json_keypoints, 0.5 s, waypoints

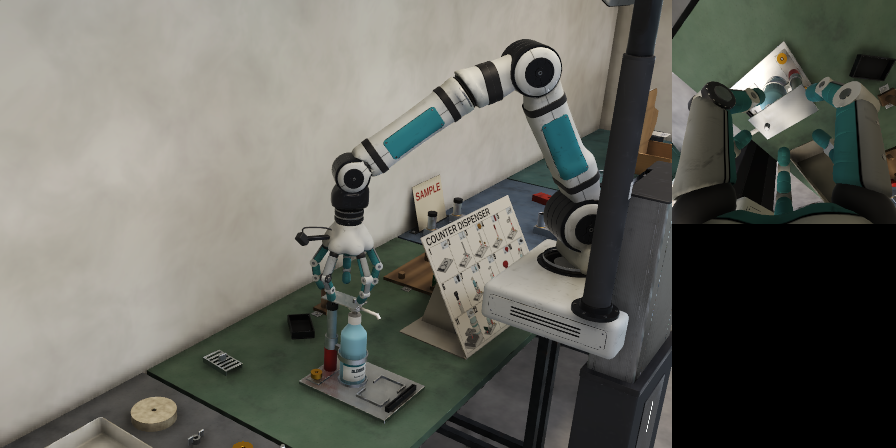R 406 363 224, -1 2 -100, -1 -100 -2, 79, tips 0 -48 146, 50 -17 146, 28 38 146, -28 38 146, -50 -16 147. Base. Camera -439 1542 943, 55 -75 -37, -79 -61 3
{"arm": {"points": [406.9, 360.8, 344.2, 406.5, 412.1, 225.0, 405.8, 313.1, 223.5], "thumb": [0.0, -48.0, 146.2], "index": [50.2, -16.5, 146.5], "middle": [27.6, 38.5, 146.4], "ring": [-27.8, 38.1, 146.4], "little": [-50.5, -16.5, 146.5]}, "base": [0.0, 0.0, 0.000]}

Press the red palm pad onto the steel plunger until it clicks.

{"arm": {"points": [428.1, 243.7, 354.0, 441.5, 306.9, 246.6, 441.5, 237.1, 229.6], "thumb": [0.0, -34.4, 146.2], "index": [30.6, -9.8, 146.5], "middle": [19.2, 26.8, 146.5], "ring": [-19.5, 26.8, 146.5], "little": [-30.9, -9.8, 146.6]}, "base": [-0.3, 0.7, 0.000]}
